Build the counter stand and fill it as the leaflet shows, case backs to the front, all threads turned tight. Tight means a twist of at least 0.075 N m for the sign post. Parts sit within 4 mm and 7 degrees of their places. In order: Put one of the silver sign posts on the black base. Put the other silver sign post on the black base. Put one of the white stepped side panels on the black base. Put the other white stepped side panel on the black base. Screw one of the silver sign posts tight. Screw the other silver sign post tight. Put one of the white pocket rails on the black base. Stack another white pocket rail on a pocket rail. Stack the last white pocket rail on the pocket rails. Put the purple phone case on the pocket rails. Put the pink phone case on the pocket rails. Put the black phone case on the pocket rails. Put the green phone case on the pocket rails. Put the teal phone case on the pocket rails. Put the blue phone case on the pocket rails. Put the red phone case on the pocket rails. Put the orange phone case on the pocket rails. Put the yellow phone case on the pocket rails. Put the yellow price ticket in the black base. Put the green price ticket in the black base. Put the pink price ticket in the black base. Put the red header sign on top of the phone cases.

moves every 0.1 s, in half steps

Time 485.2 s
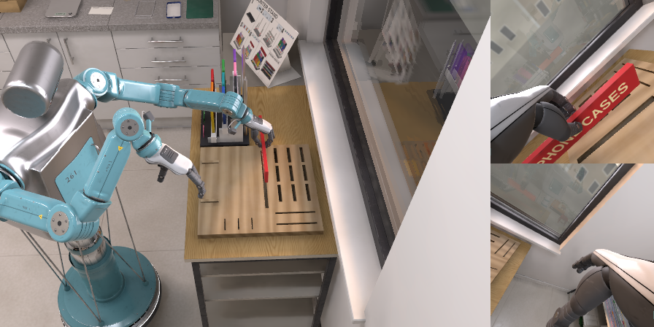C549 R452734438500600500594500465096t515488623i521606624m504606625e390735409 L509817558504600500400504497007t517459623i522438624m504438628e420786589

L487408560
L487408560
L487406560
L489408559
L489408559
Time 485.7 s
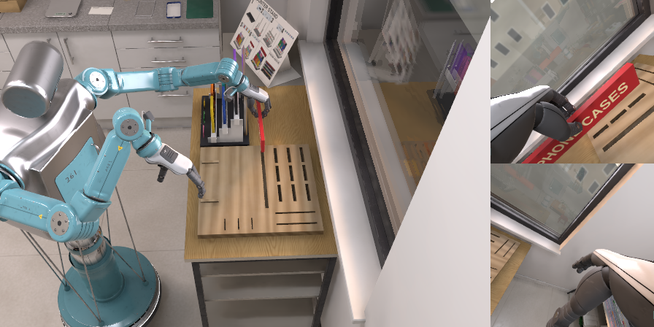C549 R452734438500600500594500465096t515488623i521606624m504606625e390735409 L506793573504600500400504497007t517459623i522438624m504438628e419776599

L487406560
L487406560
L488410561
L488416569
L484424578
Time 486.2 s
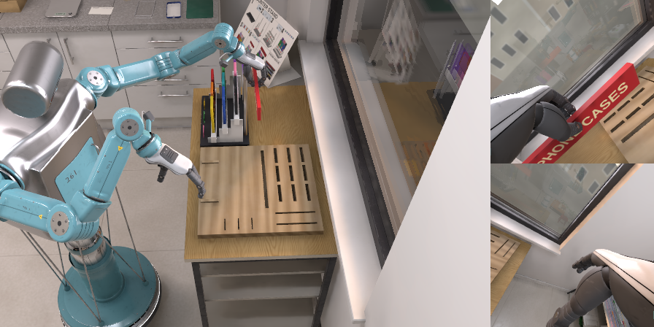C549 R452734438500600500594500465096t515488623i521606624m504606625e390735409 L502770590504600500400504497007t517459623i522438624m504438628e419764605

L481442589
L479460599
L478480604
L480492607
L480498607
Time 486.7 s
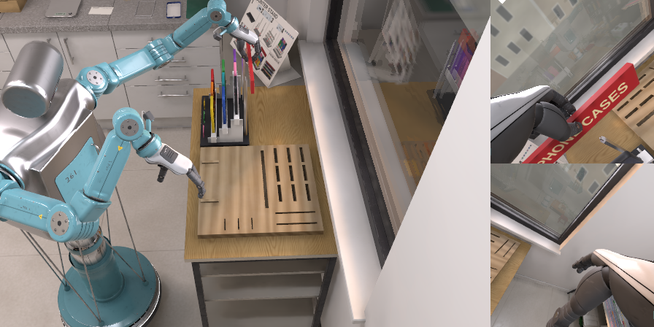C549 R452734438500600500594500465096t515488623i521606624m504606625e390735409 L497763617503600500400503497007t517459623i522438624m504438628e413757612

L477500607
L478502601
L480508591
L489520559
L495528528
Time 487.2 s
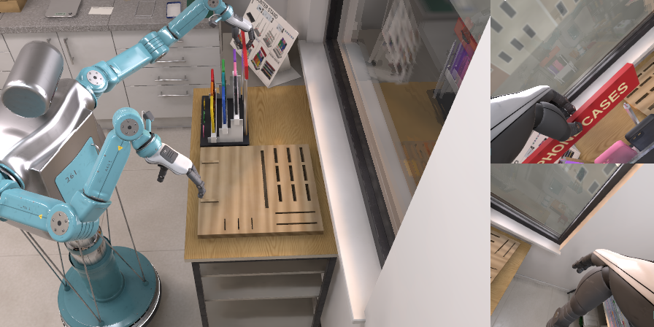C549 R452734438500600500594500465096t515488623i521606624m504606625e390735409 L492766638504600499400504497007t517459623i522438624m504438628e409752616

L498522505
L500508500
hold
L500500500501500502500
L500500500
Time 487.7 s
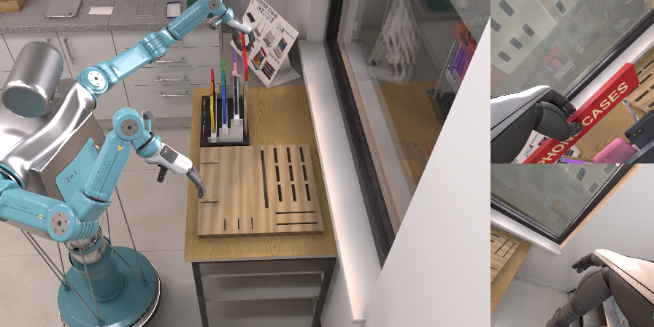C549 R452734438500600500594500465096t515488623i521606624m504606625e390735409 L492768638503600500400503497007t517459623i522438624m504438628e408753617

hold
hold
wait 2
L499500498
hold
hold
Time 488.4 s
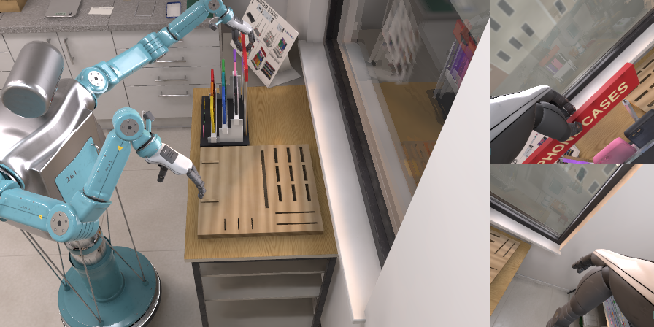C549 R452734438500600500594500465096t515488623i521606624m504606625e390734409 L492768638503600500400503497007t517459623i522438624m504438628e408753617

hold
L502502499500502500500
L501504497501506502500
L501508497
L500510500
L500516500
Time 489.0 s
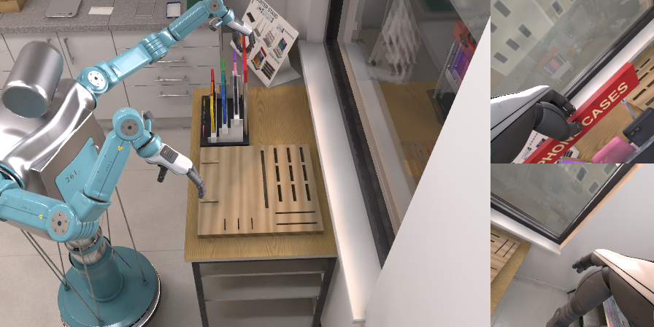C549 R452734438500600500594500465096t515488623i521606624m504606625e390735409 L492770638502600501400502499007t517459623i522438624m504438628e408754617

L500518500
L500520500
L500518500
L500510500
Le493496504
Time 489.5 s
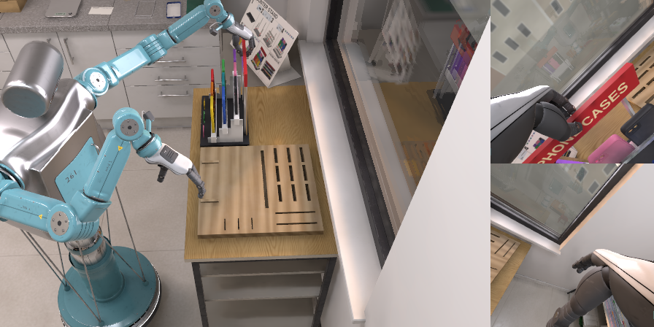C549 R452734438500600500594500465096t515488623i521606624m504606625e390735409 L492774638502600501400502499007t517459623i522438624m504438628e406756617

L499500498
hold
hold
Lt498507500i500495500m500495500
Lt499506499m500494500
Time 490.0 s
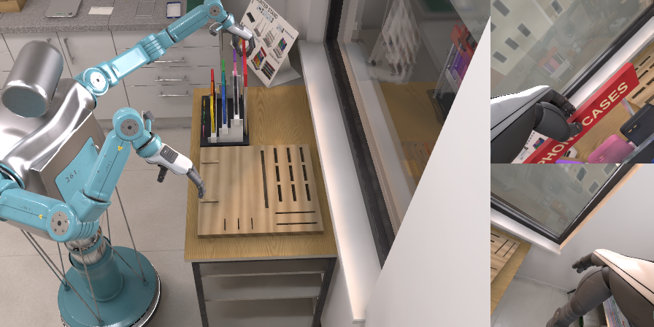C549 R452734438500600500594500465096t515488623i521606624m504606625e389734409 L492774638502600501400502499011t516462623i522436624m504436628e406755618

Lt500505499m500494500
Lt499509500i500495500m500498500
Lt498508501i499498501m500500499
Li499500500m500501498
Li499502501
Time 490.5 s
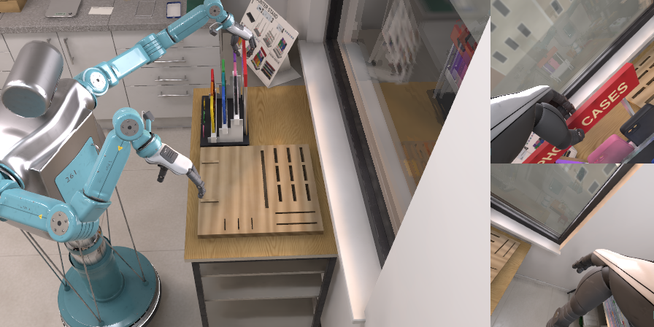C549 R452734438500600500594500465096t515488623i521606624m504606625e389734409 L492774638502600501400502499024t514472624i521432625m504433626e406755618

Lt499502501
hold
hold
hold
L503476501t501502500i500498500m501498499
L505448502t501508500i500492500m501492499
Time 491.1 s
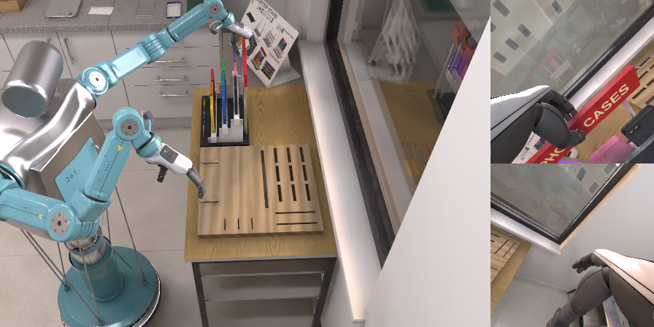C549 R452734438500600500594500465096t515488623i521606624m504606625e389734409 L492771638502600501400502499027t514474624i521432626m504432625e406754617

L502420499t501513500i500487500m500487500
L492412498t501515500i500485500m500485500
L468434500e491472509
L445464503e436480545
L431480504e388456567
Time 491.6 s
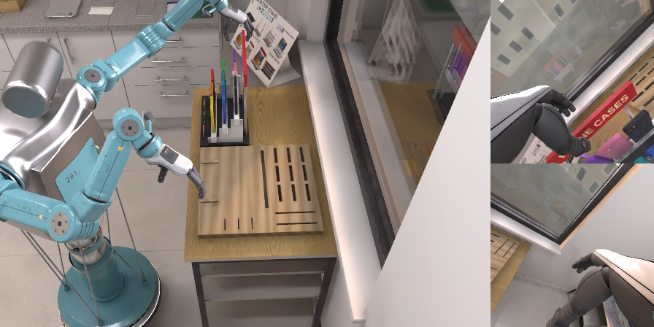C549 R452734438500600500594500465096t515488623i521606624m504606625e390734409 L485755638502600501400502499059t515490624i521416626m504416625e406747618

L429482496e367412560
L426488491e374404540
L425494493e391430522
L430496498
L441496501
